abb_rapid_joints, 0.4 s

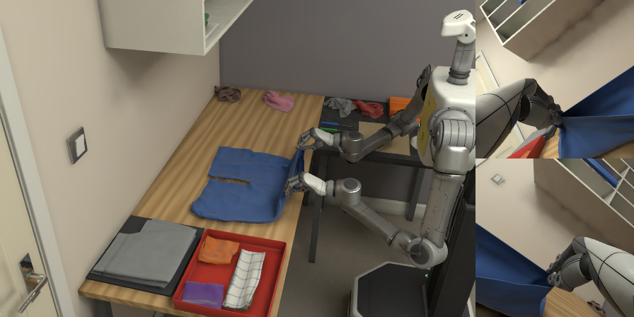R joints 7 38 -48 111 -60 -52 94, 581 -189 115, 77 0 -64, 64 0 77, 0, tips 18 44 134, 26 57 137, 6 52 135, -11 51 131. L joints -1 22 -36 110 -61 -40 77, 581 153 117, 76 -1 -65, -65 1 -76, 0, tips 18 -46 135, 27 -56 136, 8 -54 135, -11 -51 132. Torso joints 756. Base. Camera 417 1663 1195, 20 -83 -53, -97 -24 0
T_ROB_R: MoveAbsJ [6.5,38.4,-47.7,110.7,-60.4,-51.6,94.1], vmax, fine, tool0;
T_ROB_R: g_MoveTo 0.0;
T_ROB_R: Set_thumb [17.5,44.5,134.4];
T_ROB_R: Set_index [26.2,57.1,136.6];
T_ROB_R: Set_middle [5.9,51.7,134.5];
T_ROB_R: Set_ring [-10.9,50.7,130.9];
T_ROB_L: MoveAbsJ [-0.8,21.8,-36.2,109.9,-61.3,-40.2,77.4], vmax, fine, tool0;
T_ROB_L: g_MoveTo 0.0;
T_ROB_L: Set_thumb [17.7,-46.0,135.1];
T_ROB_L: Set_index [26.7,-56.1,136.3];
T_ROB_L: Set_middle [8.2,-54.2,135.0];
T_ROB_L: Set_ring [-11.4,-51.1,131.5];
Set_torso [755.9];
Set_base [0.0,0.0,0.0];

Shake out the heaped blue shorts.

T_ROB_R: MoveAbsJ [6.1,38.3,-47.7,110.4,-61.1,-51.6,94.6], vmax, fine, tool0;
T_ROB_R: Set_thumb [21.3,75.3,119.7];
T_ROB_R: Set_index [20.1,34.5,126.5];
T_ROB_R: Set_middle [6.0,43.1,130.2];
T_ROB_R: Set_ring [-10.9,50.9,131.0];
T_ROB_L: MoveAbsJ [-1.5,21.8,-35.8,109.2,-63.1,-39.1,79.1], vmax, fine, tool0;
T_ROB_L: Set_thumb [24.5,-91.8,108.3];
T_ROB_L: Set_index [17.7,-28.7,122.0];
T_ROB_L: Set_middle [5.7,-41.5,128.0];
T_ROB_L: Set_ring [-11.4,-50.9,130.8];
